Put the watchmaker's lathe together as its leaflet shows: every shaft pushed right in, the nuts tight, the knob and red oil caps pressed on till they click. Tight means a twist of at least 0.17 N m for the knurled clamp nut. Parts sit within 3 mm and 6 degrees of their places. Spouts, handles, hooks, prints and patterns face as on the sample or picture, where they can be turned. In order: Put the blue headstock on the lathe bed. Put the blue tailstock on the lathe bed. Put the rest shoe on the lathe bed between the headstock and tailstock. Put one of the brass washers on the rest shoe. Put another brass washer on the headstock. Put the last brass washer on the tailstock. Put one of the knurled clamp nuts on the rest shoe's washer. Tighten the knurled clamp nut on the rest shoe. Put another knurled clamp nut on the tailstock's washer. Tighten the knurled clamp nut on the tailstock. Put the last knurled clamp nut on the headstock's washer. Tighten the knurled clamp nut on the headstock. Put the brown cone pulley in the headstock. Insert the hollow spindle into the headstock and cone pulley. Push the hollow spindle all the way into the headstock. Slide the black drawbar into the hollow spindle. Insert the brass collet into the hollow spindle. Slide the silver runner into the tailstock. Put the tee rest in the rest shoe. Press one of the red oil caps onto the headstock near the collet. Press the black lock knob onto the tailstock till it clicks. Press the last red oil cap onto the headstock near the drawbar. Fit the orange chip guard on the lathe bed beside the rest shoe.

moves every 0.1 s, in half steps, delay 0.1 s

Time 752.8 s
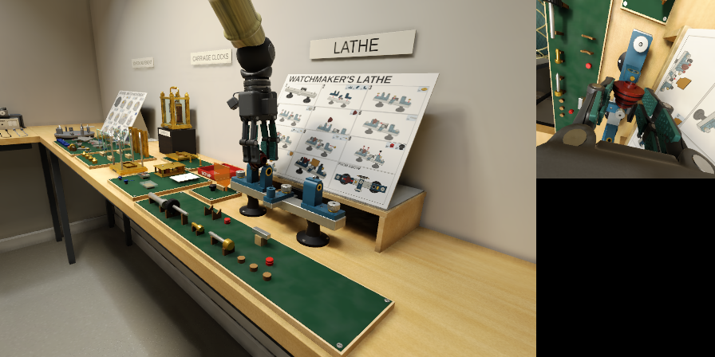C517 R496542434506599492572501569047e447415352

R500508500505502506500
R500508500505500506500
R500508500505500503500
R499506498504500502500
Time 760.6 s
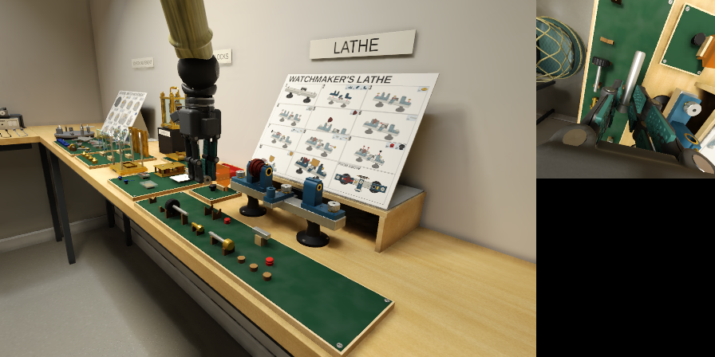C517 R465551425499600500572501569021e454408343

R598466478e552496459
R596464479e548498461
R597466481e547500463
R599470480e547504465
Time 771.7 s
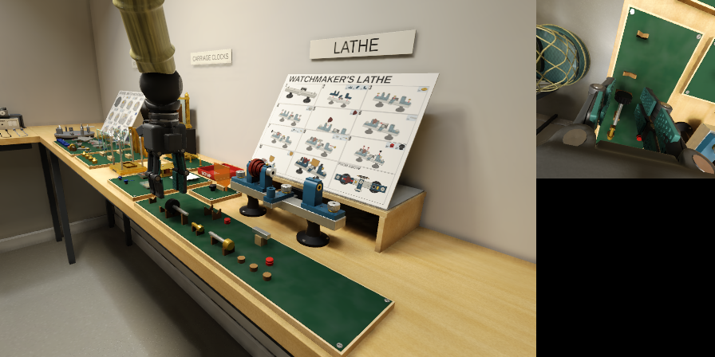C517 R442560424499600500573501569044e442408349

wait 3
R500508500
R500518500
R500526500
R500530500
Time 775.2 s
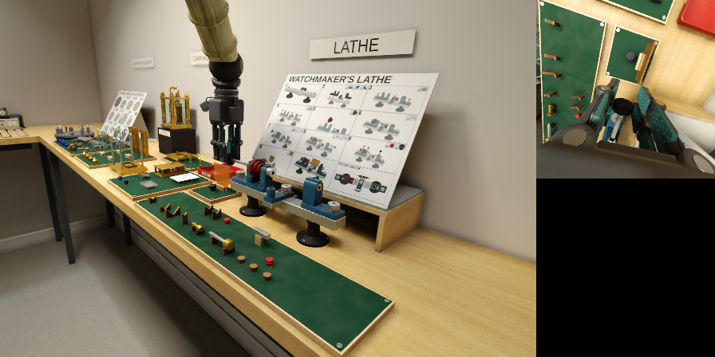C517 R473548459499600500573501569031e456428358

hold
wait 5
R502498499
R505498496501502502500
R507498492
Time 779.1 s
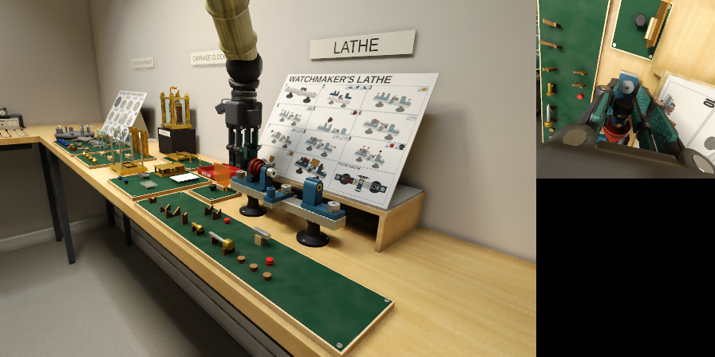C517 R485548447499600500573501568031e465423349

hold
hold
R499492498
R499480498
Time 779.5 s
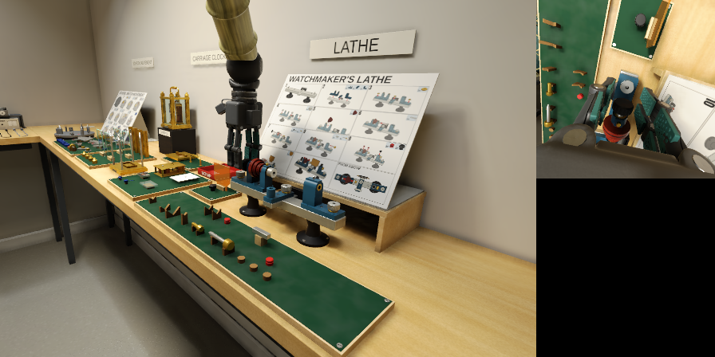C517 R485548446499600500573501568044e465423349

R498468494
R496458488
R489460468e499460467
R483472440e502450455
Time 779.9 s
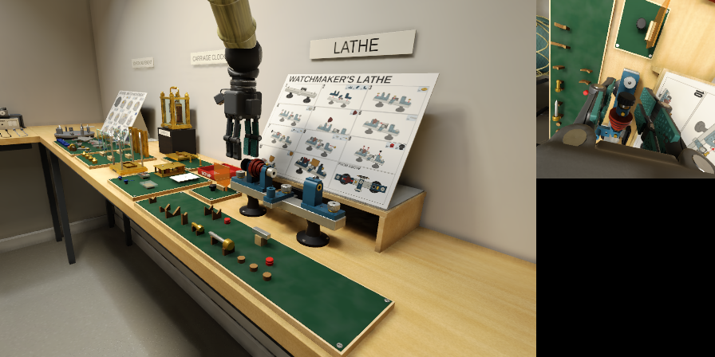C517 R484541444499600501573501568044e463419346

R482486430500500500479e498452456
R484498438e497464467
R485516446e498476476
R482536443e500484484
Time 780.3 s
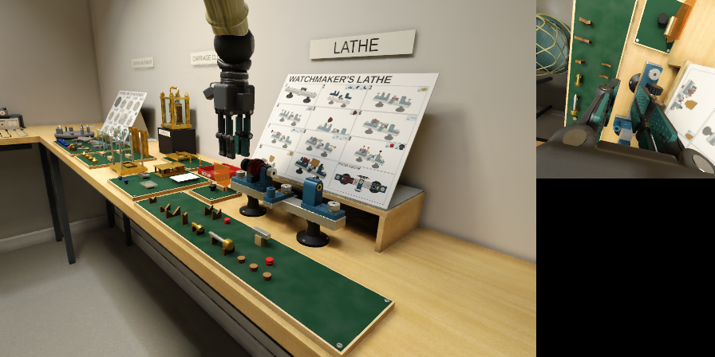C517 R480539430499600501573500568022e463408337

R479550432e500488487
R478558421e498490488
R475564415e498492491
R475562415e496494495
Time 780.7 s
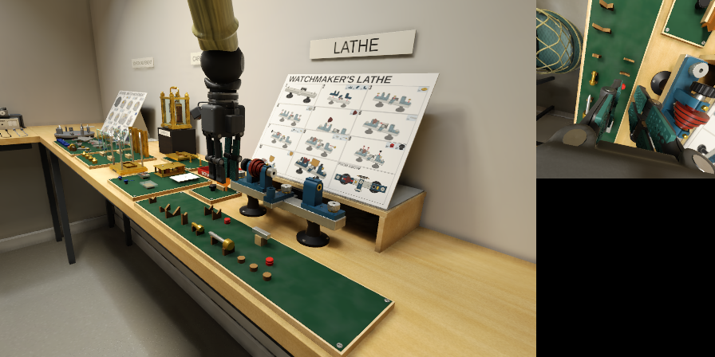C517 R475551414499600501573500568023e463405334

R479556422497500500500e496496501
R480548434e495500504
R485536453e495502504
R491524469e497502502
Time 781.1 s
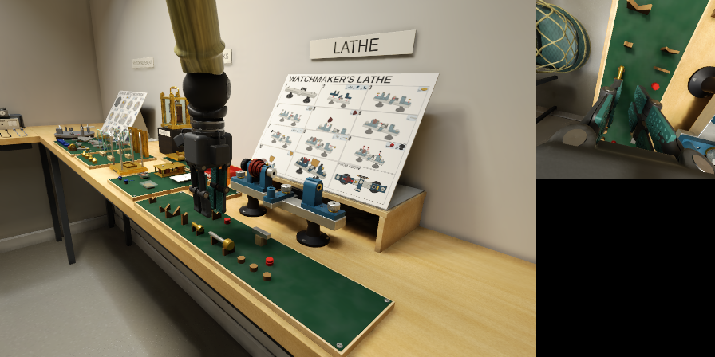C517 R471563399499600500573501568023e462404333

R493514482e500500503
R497508490e500500503
R499502496e498500501
R499500498
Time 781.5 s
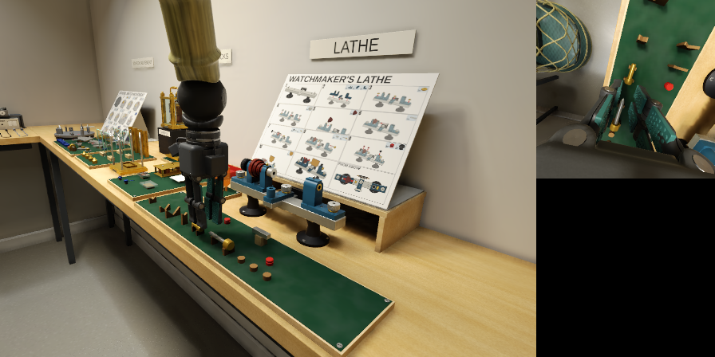C517 R470565395499600500573501568023e461404334

hold
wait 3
R500510500
R500520500
R498524501
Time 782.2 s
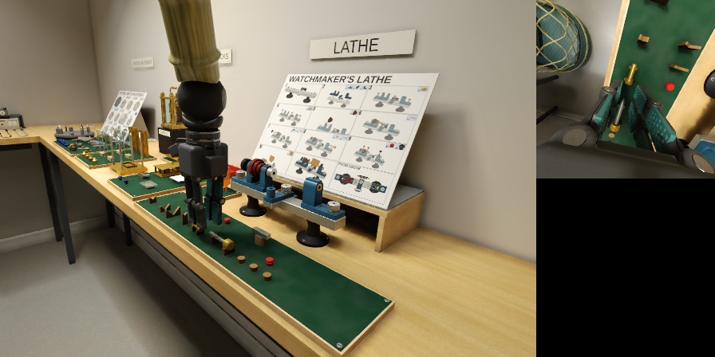C517 R470566395499600500573501568023e461405335

R500520500
R500514500
R500508500
hold
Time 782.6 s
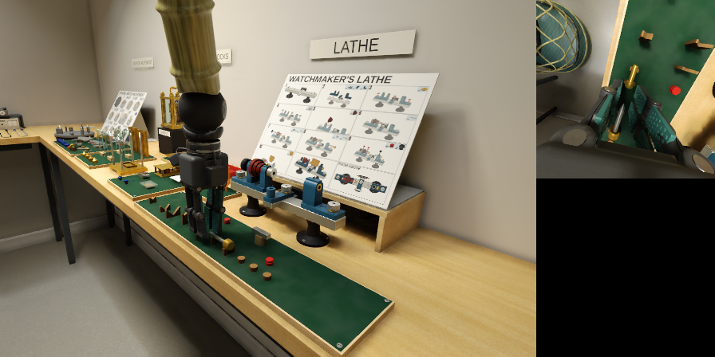C517 R470571395499600499573501568023e461408338

hold
R499498498502500499478
hold
R498500501
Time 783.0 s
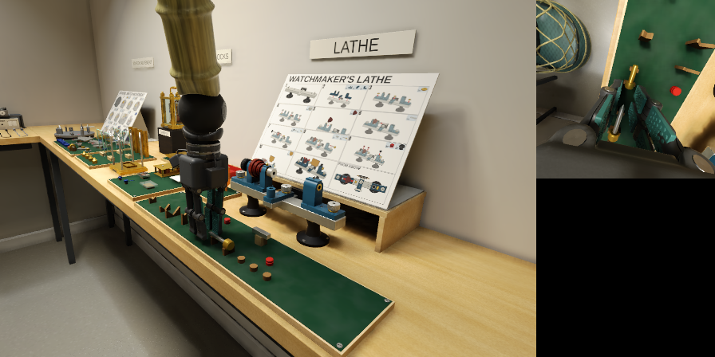C517 R470571395499600500573501568023e461408338

hold
R500498500
R500488500
R504476502e508488481
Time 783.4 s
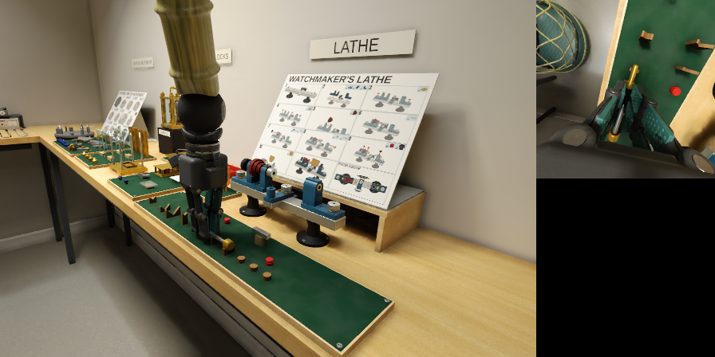C517 R470571395499600500573500568012e461408338

R520460509
R542448518
R564444528498500501500
R574446535
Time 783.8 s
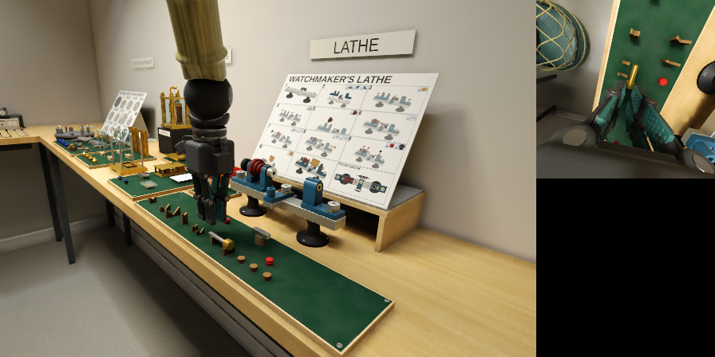C517 R474563397500600500573500568012e464404332

R581446538e543506471
R582446539e542510472
R585450539e536514481
R584456541e532518489
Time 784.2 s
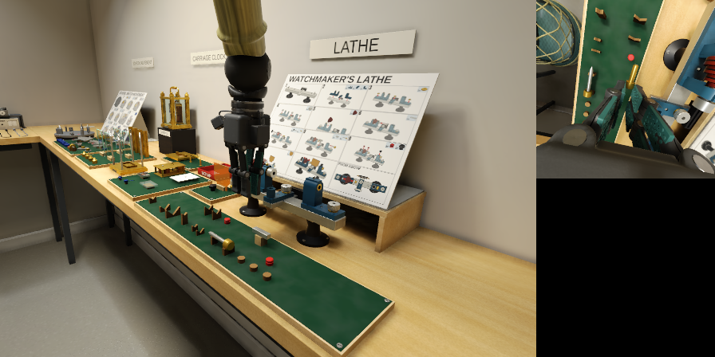C517 R492551405499600499573501568012e473405325

R577462538e531522493
R569474532
R552492523
R532512515
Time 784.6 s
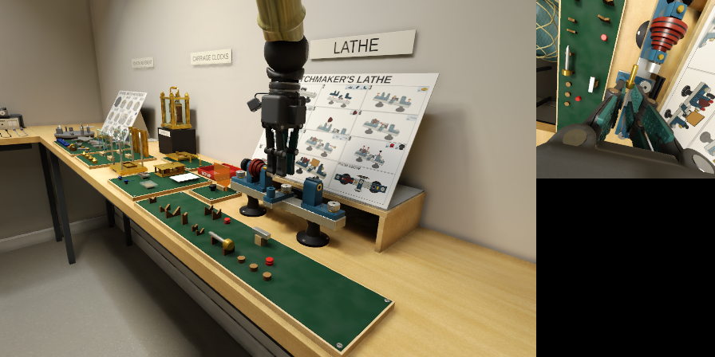C517 R510543413499600499573501568012e480410324

R516522510
R504520505
R500514500
R500508500
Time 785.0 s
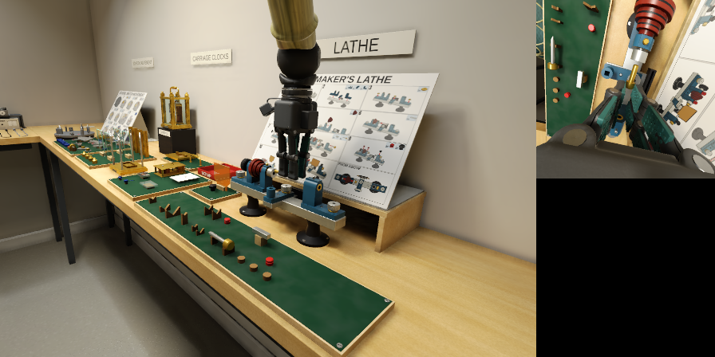C517 R514546415499600500573501568012e482415326

hold
hold
hold
hold
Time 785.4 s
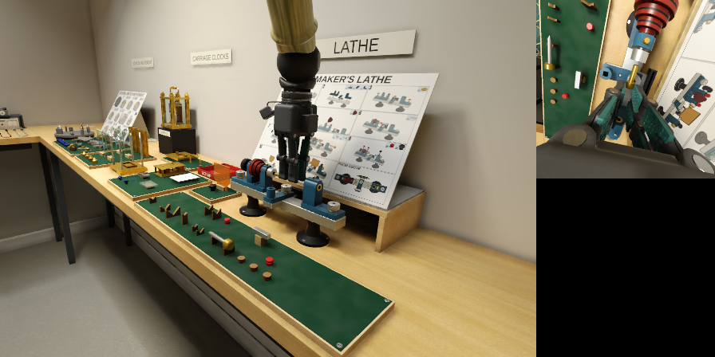C517 R514547415499600500573501568012e482415327

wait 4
R497498502
R495498504
R492500506
R491500507
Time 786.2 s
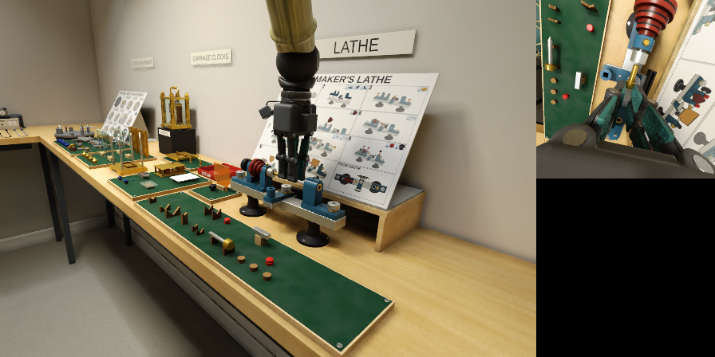C517 R514547416499600500573501568012e482415327

R493500508
R493498508
R491498507501500502500
R491500507
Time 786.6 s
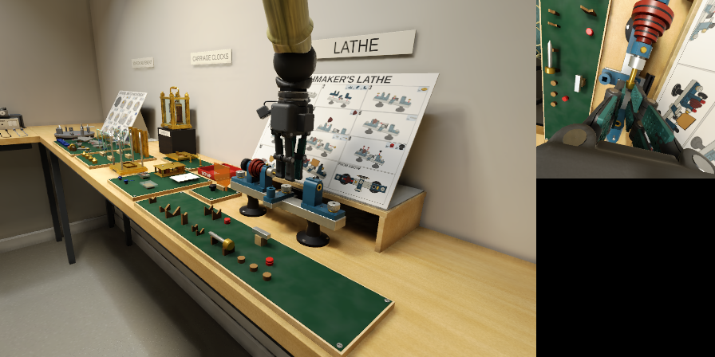C517 R513547417499600500573501568012e481415328

R491500507
R490500510
R490498510
R491498507
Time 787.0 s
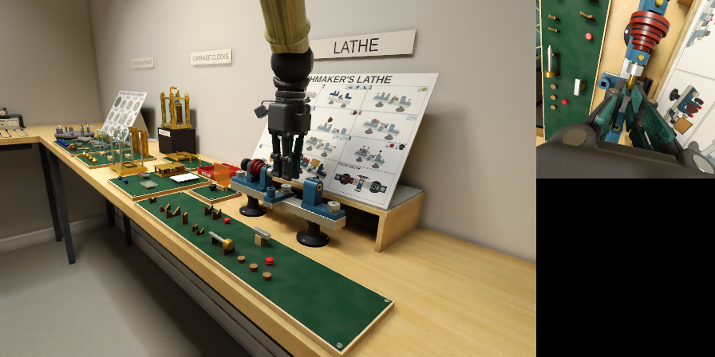C517 R511547419499600500573501568012e480416329

R491500507e501502502
R491500507e502502503
R492500506e498502504
R492500509e498502504
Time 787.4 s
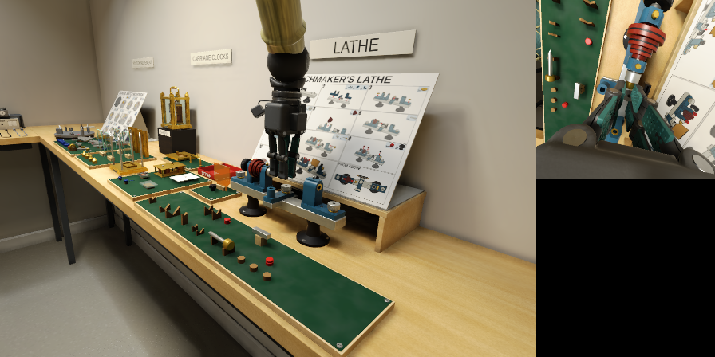C517 R509547421499600500573501568012e480416330

R492498509
R492498506
R500500500
hold
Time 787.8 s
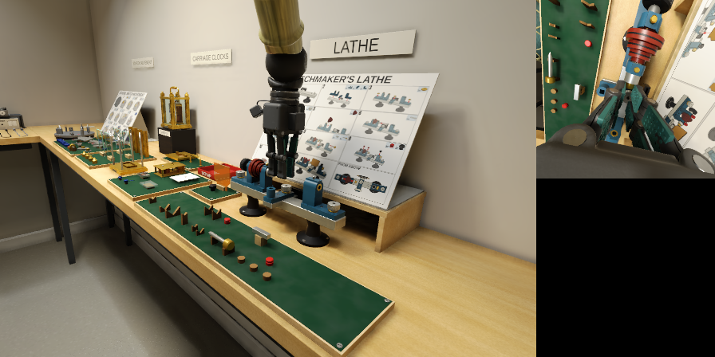C517 R509547421499600500573501568012e479416331

R500498500500500500500
hold
hold
hold
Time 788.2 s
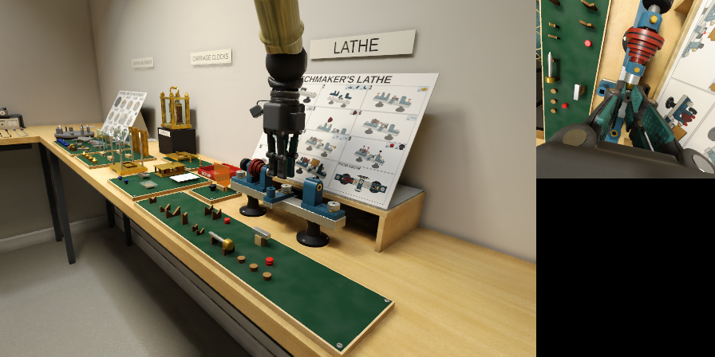C517 R509547421499600500573501568012e479416331

R498500501500500500510
hold
hold
hold
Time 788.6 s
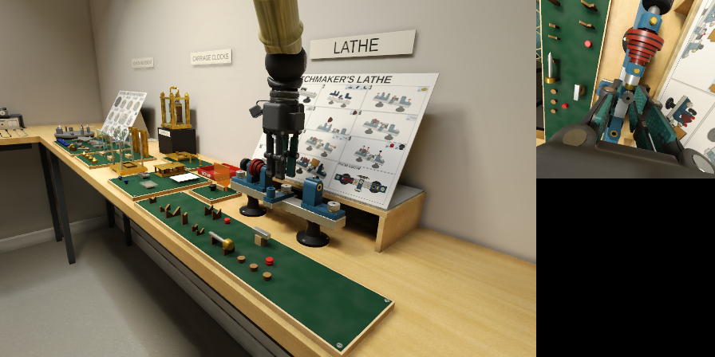C517 R508547422499600500573501568023e479416331

R500494497
R499484498
R496474495
R493470488
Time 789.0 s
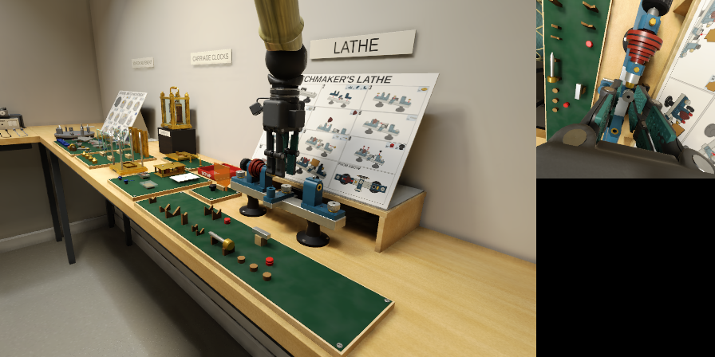C517 R508545421499600500573501568023e479415331

R486476473
R478494453
R468514438500500500507e498470466
R461532426
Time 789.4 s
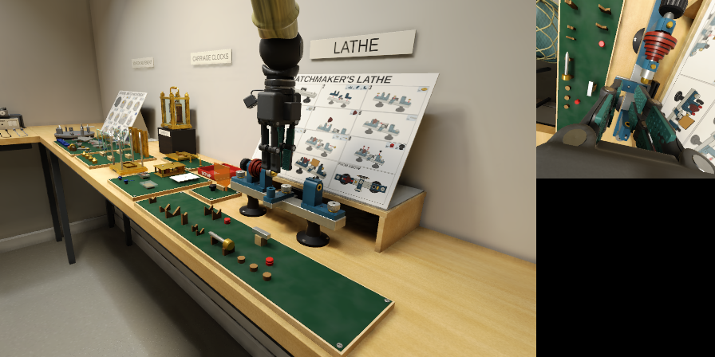C517 R505542413499600500573501568023e476409326

R461540419
R458548416
R458550418e493486485
R460552422e495490491
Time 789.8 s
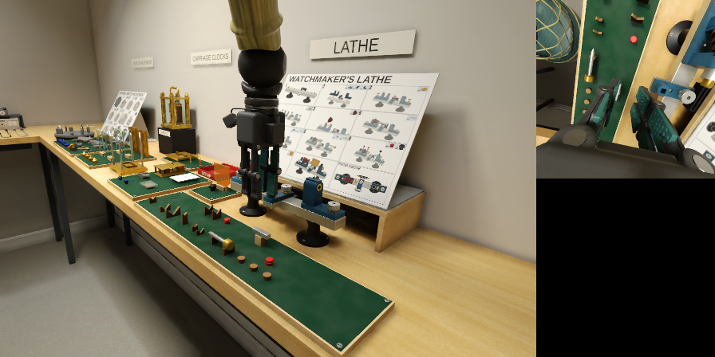C517 R495552396499600500573500568030e475403320

R465548428e493492498
R470538440e493494501
R477528455e494498502
R483520470500498500500e495500504
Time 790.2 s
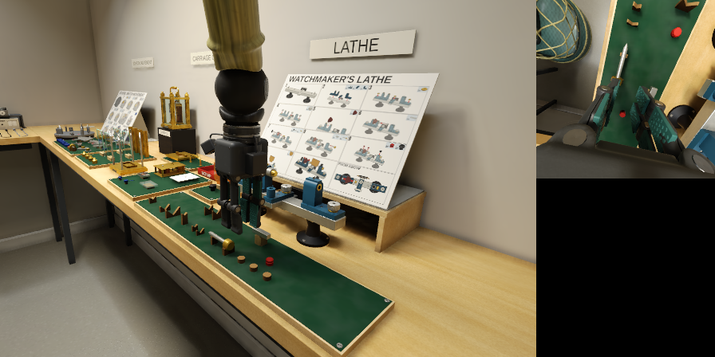C517 R488562381499600500573501568030e473402320

R491512482e497500502
R495506491e500500503
R498502497e501502502
Re500502500
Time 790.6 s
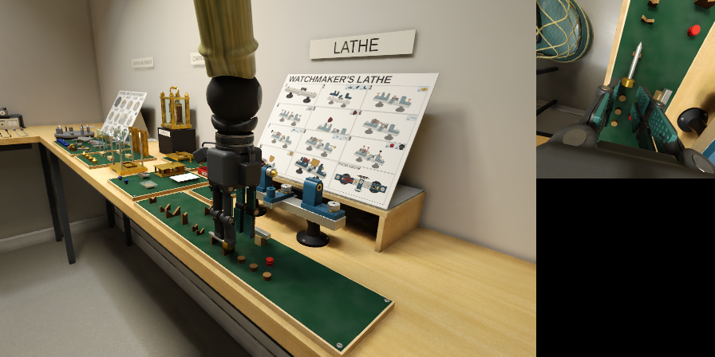C517 R486564377499600500572500569030e472401320

hold
hold
hold
hold
R499512498
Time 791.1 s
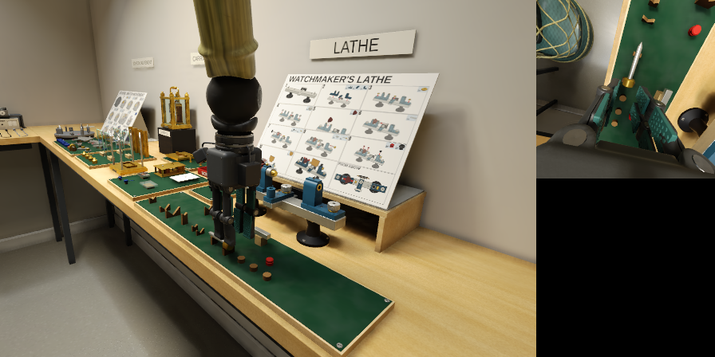C517 R486564377499600500572500569030e472401320

R499522498
R500526500
R501522502
R498516501
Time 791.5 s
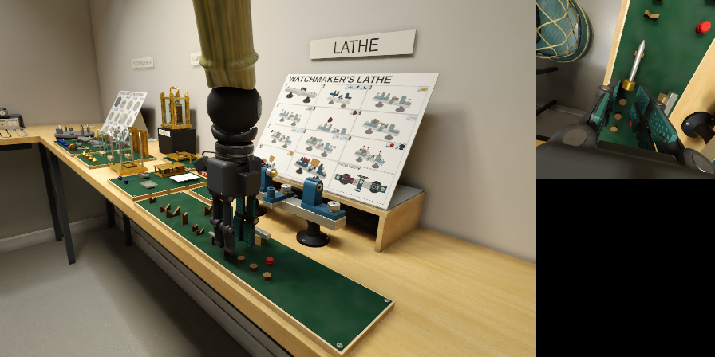C517 R486569377499600500573501569030e473404323

R498508501
R500502500
hold
R500500500499500498470
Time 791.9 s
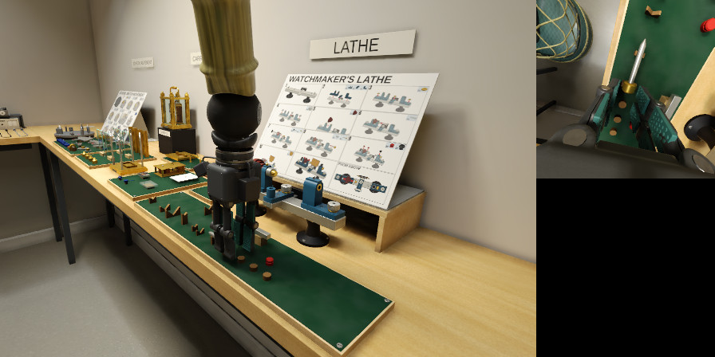C517 R486570377499600500573501569030e473405324

hold
R498498501500500500500
hold
hold
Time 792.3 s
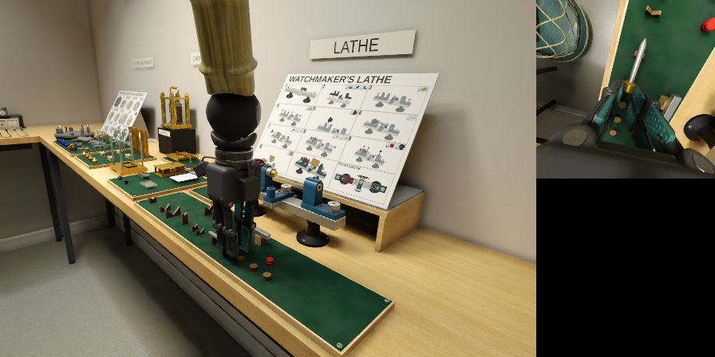C517 R486570377500600500573501569019e473405325

R502488499
R506476501
R528464503e520488464
R555456508
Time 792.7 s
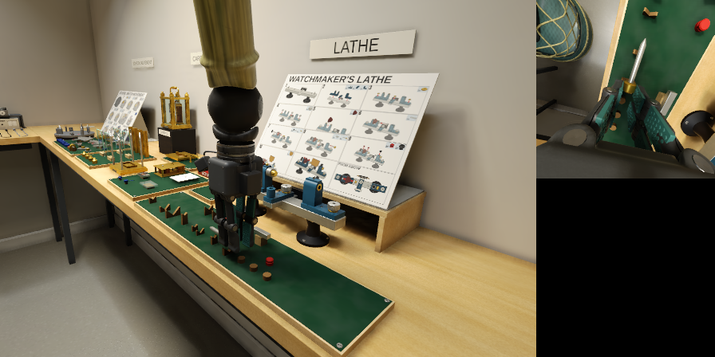C517 R488567377500600500572500569019e472404323

R577452510
R588452511
R590452513500502500500e541508455
R592454513e539510459
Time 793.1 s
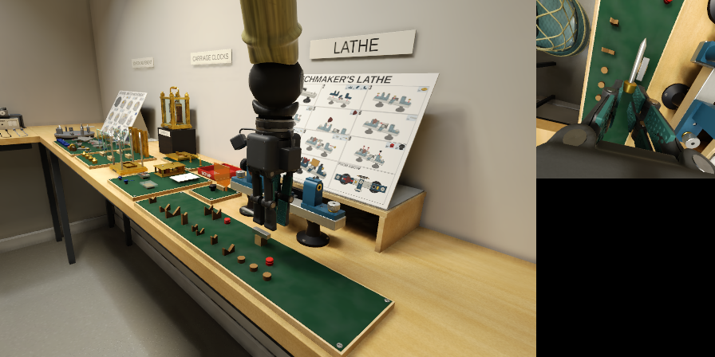C517 R505556380499600500573501569019e480403312

R594454512e535512467
R592454513499500498500e532514472
R590456513
R584458512
